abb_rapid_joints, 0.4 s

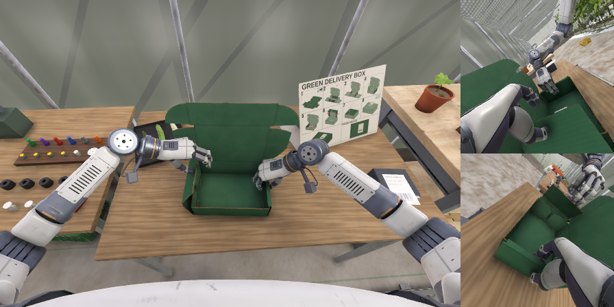R joints 29 40 -47 98 76 -66 -53, 460 -129 856, 2 1 -100, 5 100 1, 15, tips 15 32 125, 24 62 125, 7 62 125, -9 39 65, -22 39 60. L joints 23 42 -32 105 97 -60 -57, 469 101 967, 6 -42 -91, -14 90 -42, 49, tips 15 -15 125, 23 -79 125, 6 -79 125, -10 -40 66, -22 -39 60. Torso joints 787. Base. Head 0 53. Camera 123 1 1491, 61 0 -79, 0 -100 0
T_ROB_R: MoveAbsJ [28.8,39.6,-46.5,98.0,75.9,-65.9,-53.3], vmax, fine, tool0;
T_ROB_R: g_MoveTo 14.9;
T_ROB_R: Set_thumb [14.9,31.7,124.9];
T_ROB_R: Set_index [23.5,61.7,125.2];
T_ROB_R: Set_middle [6.6,61.6,125.1];
T_ROB_R: Set_ring [-9.4,39.3,65.2];
T_ROB_R: Set_little [-21.6,39.2,59.7];
T_ROB_L: MoveAbsJ [23.2,41.8,-32.3,104.5,96.5,-59.6,-56.6], vmax, fine, tool0;
T_ROB_L: g_MoveTo 49.4;
T_ROB_L: Set_thumb [14.7,-14.8,124.6];
T_ROB_L: Set_index [23.5,-79.0,125.4];
T_ROB_L: Set_middle [6.3,-79.5,125.0];
T_ROB_L: Set_ring [-9.9,-40.3,65.7];
T_ROB_L: Set_little [-21.6,-39.5,59.5];
Set_torso [787.3];
Set_base [0.0,0.0,0.0];
Set_head [0.0,52.6];

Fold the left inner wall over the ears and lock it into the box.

T_ROB_R: MoveAbsJ [28.3,39.2,-47.4,96.2,76.0,-66.4,-54.0], vmax, fine, tool0;
T_ROB_R: Set_thumb [15.0,32.0,124.5];
T_ROB_R: Set_index [23.5,61.5,125.2];
T_ROB_R: Set_middle [6.7,61.7,125.1];
T_ROB_R: Set_ring [-10.1,40.2,73.0];
T_ROB_R: Set_little [-21.2,39.3,59.1];
T_ROB_L: MoveAbsJ [23.5,41.6,-32.3,104.2,96.6,-59.7,-56.6], vmax, fine, tool0;
T_ROB_L: g_MoveTo 48.2;
T_ROB_L: Set_thumb [15.7,-16.8,123.6];
T_ROB_L: Set_index [23.5,-79.2,125.4];
T_ROB_L: Set_middle [6.3,-79.5,124.8];
T_ROB_L: Set_ring [-9.9,-40.2,65.8];
T_ROB_L: Set_little [-21.4,-39.5,59.6];
Set_torso [786.3];
Set_base [0.0,-0.1,0.0];
